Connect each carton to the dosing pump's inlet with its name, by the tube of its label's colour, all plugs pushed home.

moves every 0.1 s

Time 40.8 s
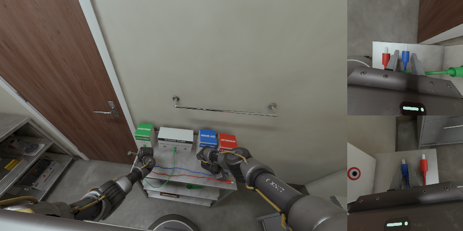C545 R591718327567574503505500400018e567616300 L436719346455589513528500596033e439642277

L501499500505500517500
L501498500504500512500
L500499500502500508500
L501499499501501505500
L501500500
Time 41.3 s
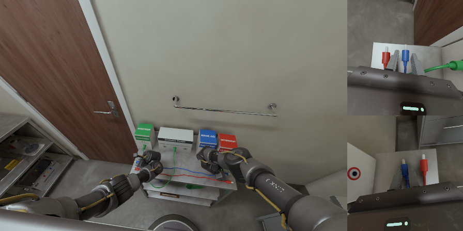C545 R591718327567574503505500400018e567616300 L436719346437576518527500596033e447640282

hold
L500500500500500501500
L500500500500500501468
hold
hold
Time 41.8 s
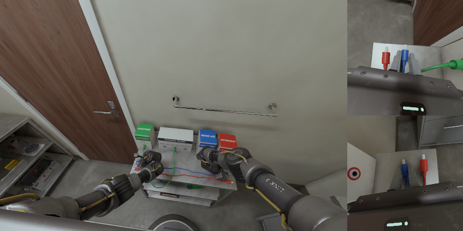C545 R591718327567574503505500400018e567616300 L436719346436574519528500596018e447640282

hold
hold
hold
R500490498500499501500 L501489499500501499500
R500478497500497503500 L501477497499502497500
R499464496500495505500 L502463496499505495500
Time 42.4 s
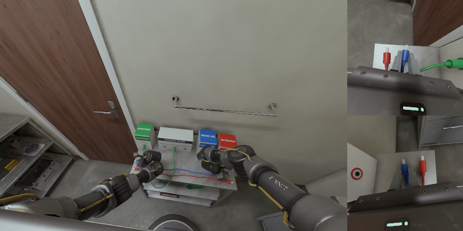C545 R591715326566575505506500400018e572613302 L436715346437575519529500596017e444640281

R496457494499494506500 L504457495499507494500e449490518
R493453493499491507500 L507454494500509493500e436476535
R491453493498489507500e534458517 L507455490499511492500e430464543
R489454492498486508500e524452519 L507457487498513492500e434462535
R486455490497483509500e517445520 L511456485497517490500e439468518
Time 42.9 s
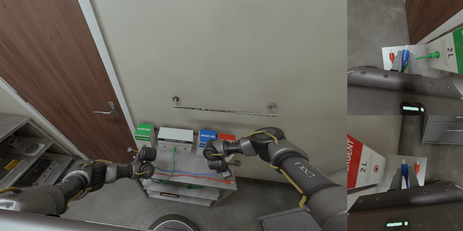C545 R587695323555582513522501402018e590594311 L440695343450582528544496590017e415629294

R484456487497480510500e514445518 L516457483498521489500e447479500
R482462485495478510500e513453512 L521460483499524488500e456491485
R481469486495477509500 L522467484500525488500e468501477
R480476488495476508500 L524475487499525489500
R479481491495475507500 L526480488499526490500
